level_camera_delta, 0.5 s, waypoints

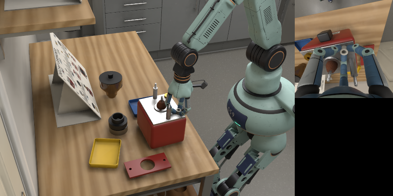R 141 848 1018, 0 100 1, -37 1 -93, 16, tips 0 -16 146, 14 8 146, -14 8 146. Base. Camera 1002, 1 61 79, 100 -2 0

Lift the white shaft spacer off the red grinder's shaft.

R501500500500500500516t500492500i506503500m493505500 B500500500
